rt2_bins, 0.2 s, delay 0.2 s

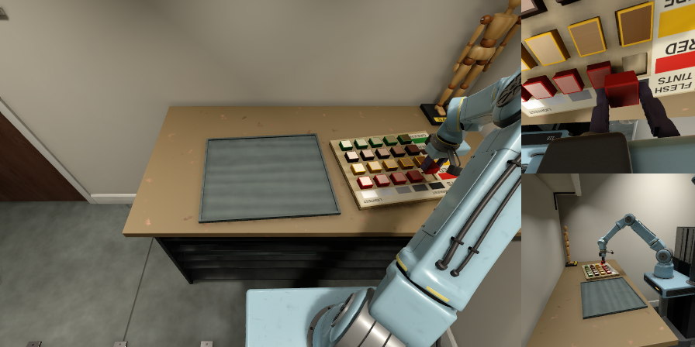R 507 -334 83, 0 0 -100, 11 -99 0, 35. Base. Camera 16 183 662, 63 -1 -78, -2 -100 0

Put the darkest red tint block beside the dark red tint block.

0 129 125 125 128 128 128 255 128 128 128
